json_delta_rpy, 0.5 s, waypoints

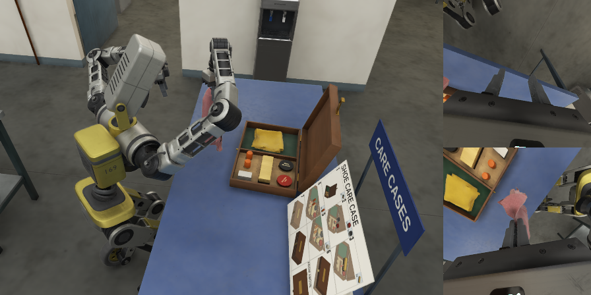R 385 -111 302, -6 0 -100, -100 2 6, 4. L 363 245 162, 17 -11 -98, 56 83 0, 50. Base. Camera -318 -983 1037, 49 57 -66, 78 -63 3

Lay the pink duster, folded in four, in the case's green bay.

{"right": {"position": {"x": 109.2, "y": -27.1, "z": 0.9}, "rotation": {"roll": 0.0, "pitch": -19.3, "yaw": -27.8}, "grip": 0.00}, "left": {"position": {"x": 0.1, "y": 0.0, "z": 0.0}}}
